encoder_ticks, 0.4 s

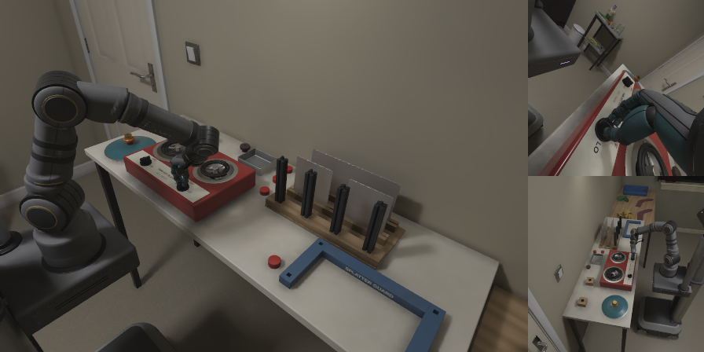R joints 47 13 22 112 33 77 -128, 373 -42 980, -1 9 -100, 1 100 9, 11, tips 12 27 104, 17 49 106, 4 51 105. Torso joints 538. Base. Camera -57 -743 1543, 62 54 -56, 67 -74 2
2582,2201,2300,3326,2429,2927,595,11,12,27,104,17,49,106,4,51,105,538,0,0,2048

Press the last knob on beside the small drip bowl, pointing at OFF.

2605,2030,2290,3323,2486,2997,576,23,12,22,104,17,58,106,4,57,105,538,0,0,2048
